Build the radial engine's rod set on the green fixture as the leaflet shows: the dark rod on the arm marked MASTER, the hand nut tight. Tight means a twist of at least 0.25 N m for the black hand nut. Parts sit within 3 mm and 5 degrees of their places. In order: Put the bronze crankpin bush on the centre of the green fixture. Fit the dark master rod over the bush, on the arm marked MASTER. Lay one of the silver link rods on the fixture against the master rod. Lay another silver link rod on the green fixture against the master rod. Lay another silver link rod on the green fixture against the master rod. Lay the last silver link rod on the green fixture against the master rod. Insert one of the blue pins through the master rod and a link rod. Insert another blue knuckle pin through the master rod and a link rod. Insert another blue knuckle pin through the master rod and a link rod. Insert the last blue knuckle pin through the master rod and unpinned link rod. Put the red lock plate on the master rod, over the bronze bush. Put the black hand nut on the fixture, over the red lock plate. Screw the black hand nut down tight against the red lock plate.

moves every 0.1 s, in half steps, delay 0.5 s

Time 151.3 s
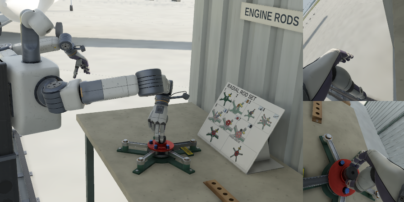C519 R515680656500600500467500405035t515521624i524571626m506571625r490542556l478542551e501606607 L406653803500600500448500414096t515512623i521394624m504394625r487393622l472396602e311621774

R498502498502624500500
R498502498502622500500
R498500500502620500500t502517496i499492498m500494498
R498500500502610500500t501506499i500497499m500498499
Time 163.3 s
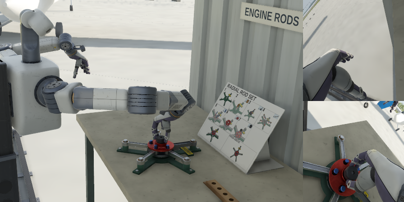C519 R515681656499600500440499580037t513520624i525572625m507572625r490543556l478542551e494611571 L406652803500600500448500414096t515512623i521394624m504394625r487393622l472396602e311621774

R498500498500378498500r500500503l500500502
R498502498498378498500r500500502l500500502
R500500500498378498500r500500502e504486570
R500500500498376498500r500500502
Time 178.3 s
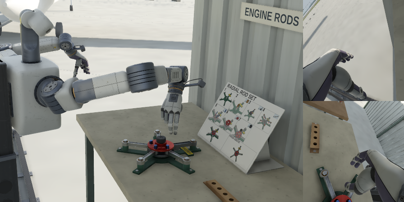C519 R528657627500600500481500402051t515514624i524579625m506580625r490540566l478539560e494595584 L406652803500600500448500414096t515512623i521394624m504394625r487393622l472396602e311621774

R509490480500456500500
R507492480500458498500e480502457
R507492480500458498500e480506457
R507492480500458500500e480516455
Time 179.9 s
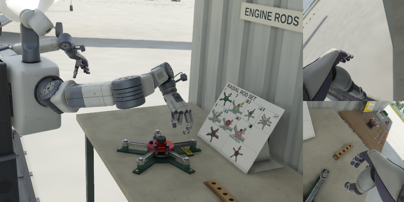C519 R532652616500600500563500422051t515514624i524579625m506580625r490540566l478539560e484600559 L406652803500600500448500414096t515512623i521394624m504394625r487393622l472396602e311621774

hold
hold
hold
hold
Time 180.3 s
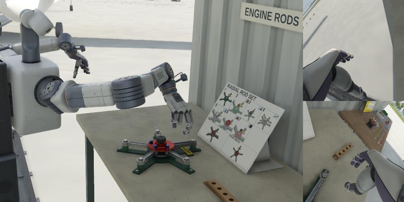C519 R532652616500600500563500422051t515514624i524579625m506580625r490540566l478539560e484600559 L406652803500600500448500414096t515512623i521394624m504394625r487393622l472396602e311621774

hold
hold
hold
hold
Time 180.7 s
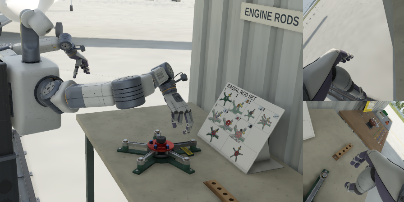C519 R532652616500600500563500422051t515514624i524579625m506580625r490540566l478539560e484600559 L406652803500600500448500414096t515512623i521394624m504394625r487393622l472396602e311621774

done
